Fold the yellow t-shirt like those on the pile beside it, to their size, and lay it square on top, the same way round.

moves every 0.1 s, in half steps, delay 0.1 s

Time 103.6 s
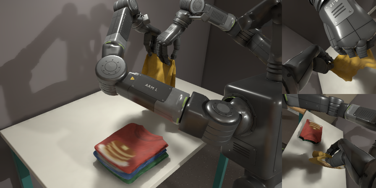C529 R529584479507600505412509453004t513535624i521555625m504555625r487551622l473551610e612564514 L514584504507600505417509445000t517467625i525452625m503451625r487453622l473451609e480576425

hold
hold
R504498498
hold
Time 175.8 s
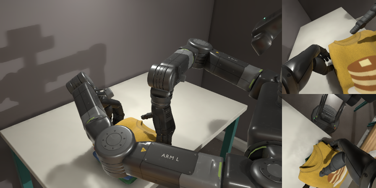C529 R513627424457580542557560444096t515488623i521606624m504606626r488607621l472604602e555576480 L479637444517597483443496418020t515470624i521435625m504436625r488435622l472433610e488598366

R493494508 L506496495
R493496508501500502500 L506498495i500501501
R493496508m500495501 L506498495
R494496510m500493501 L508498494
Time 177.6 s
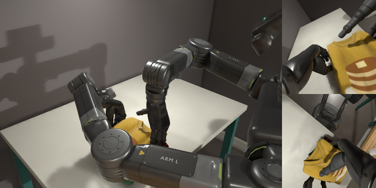C529 R509626428456579543556562445096t515488623i521606624m504606625r488607621l472604602e556576481 L481636442517597483443496418019t515470624i521436625m504436625r488435622l472433610e487598362

R510498493 L497498504
R511496490 L495496504
R511494490 L495496507
R511494490 L494494510
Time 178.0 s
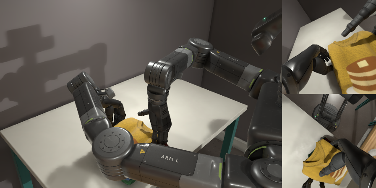C529 R510625426456579543556562445096t515488623i521606624m504606625r488607621l472604602e556576481 L480636442517597483443496418019t515470624i521436625m504436625r488435622l472433610e487597364

R513492489499500498500 L494494510
R514490489 L493494508
R514490489497500499500 L493492508
R513488489496500497500 L493490508
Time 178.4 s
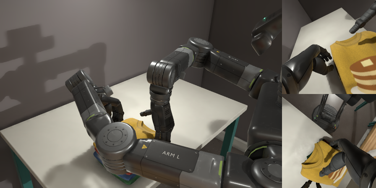C529 R512624424456579543557561445096t515488623i521606624m504606625r488607621l472604602e555575480 L478635445517597483443496418019t515470624i521436625m504436625r488435622l472433610e489596367

R511482490496500495500e501490497 L493484508
R511478490496500495500 L495480507
R511476490496500495500 L495478504
R510476493495500494500 L496480506
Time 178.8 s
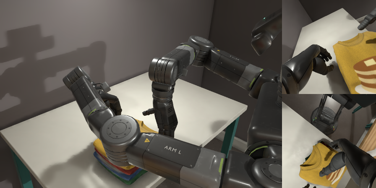C529 R514621422458581540558558443096t515488623i521606624m504606625r488607621l472604602e556573479 L476632446517597483443496418019t515470624i521436625m504436625r488435622l472433610e491594372

R506478495495500494500 L495480504
R505480497496500495500 L497482504
R505488497
R504494498
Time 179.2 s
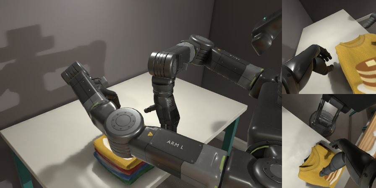C529 R516617421462585537561553441096t515488623i521606624m504606625r488607621l472604602e556572479 L475629448517597483443496418019t515470624i521436625m504436625r488435622l472433610e493591376

hold
hold
hold
L504496498
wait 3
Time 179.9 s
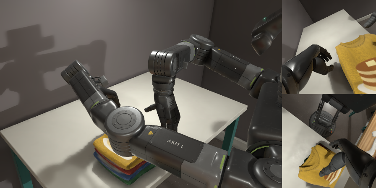C529 R516617421462585537561553441096t515488623i521606624m504606625r488607621l472604602e556572479 L475628448517597483443496418019t515470624i521436625m504436625r488435622l472433610e493591376

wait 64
R503492501499502498500 L503492496t500504500i500496500m500496500r500496500l500496500
R504486503497504499500 L501486497501500502500t500510500i500490500m500491500r500491500l500490500
R506482504497504499500 L500480496502498504500t500515500i500485500m500486500r500489500l500487500
R508482503496504497500 L499478494504498503500t500518500i500483500m500483500r500487500l500483500
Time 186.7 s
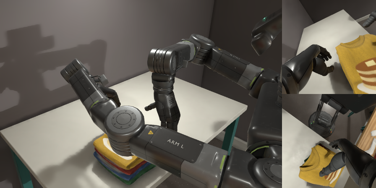C529 R516615421463585537560552439096t515488623i521606624m504606625r488607621l472604602e556572480 L474627448517597483443496418031t515476624i521430625m504430625r488429622l472427610e493590375

R509480505498504496500 L497474490504498503500t500518500i500482500m500482500r500485501l500483498
R508478507498504496500 L497474488504498503500t500518500i500483500m500482500r500483500l500484496
R511474510496506495500 L494472487503498505500t501518500i500482500m500482500r500480500l500486494
R513474514494508496500 L492472484503496505500t501517499i500484499m500483500r500483499l500487494
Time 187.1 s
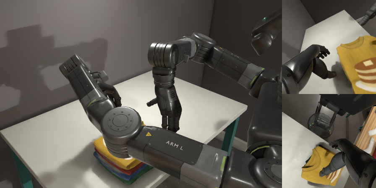C529 R518611423467587536559549436096t515488623i521606624m504606625r488607621l472604602e558570481 L473621446514598486444496417081t515501624i521405625m504405625r488407622l472404606e491588371

R515476517496508495500 L490470480504496505500
R518478518496508495500 L487470477504494505500r500493500e486484471
R519480517496510495500e520494519 L484470477504494505500r500496500
R521482521493512495500e524494522 L483472473503494505500
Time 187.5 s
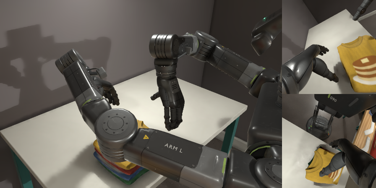C529 R521607426471589534557545431096t515488623i521606624m504606625r488607621l472604602e560570484 L470616442511599489447496415096t515512623i522394624m504394625r488395622l472396602e489586366

R525486524493512495500 L482476471504492505500
R526488527493512495500 L480478468504490505500
R528488531493514495500 L475478461504490505500
R530490534493514495500 L470476457503490505500
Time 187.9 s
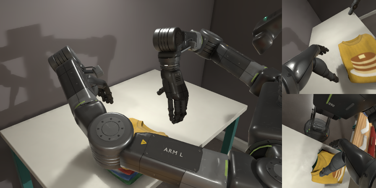C529 R526604431477592532553539425096t515488623i521606624m504606625r488607621l472604602e566569489 L466612436508599492453497412096t515512623i522394624m504394625r488393622l472396602e486584358

R535490536493514495500 L466480452503488505500
R537490540493516495500 L464480448504486505500
R538492542491516495500 L462482445504484505500
R536492543491516495500e552510535 L462484445503484505500
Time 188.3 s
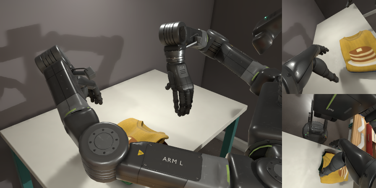C529 R533603439484594529545533417096t515488623i521606624m504606625r488607621l472604602e574572496 L458608427505600496461498408096t515512623i522394624m504394625r488393622l472396602e484583348

R536494543491516495500e557510535 L460486444502484504500
R536494543494516496500e554510529 L461486446502486504500e499496456
R535494541494514496500e551512527 L461488448502486504500e499490461
R533494537494512496500 L465488450503486505500
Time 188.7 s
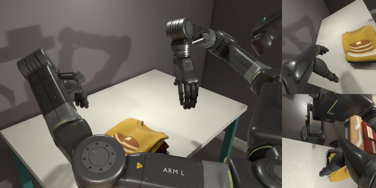C529 R540602448489596525536527411096t515488623i521606624m504606625r488607621l472604602e585574503 L449606416503600498471499404096t515512623i522394624m504394625r488393622l472396602e482583338

R533498535494512496500 L468492451502486504500
R529498533495512498500 L470494457502488504500
R525498528495510498500 L474496464501490502500
R520498524497508499500 L479496470501492502500
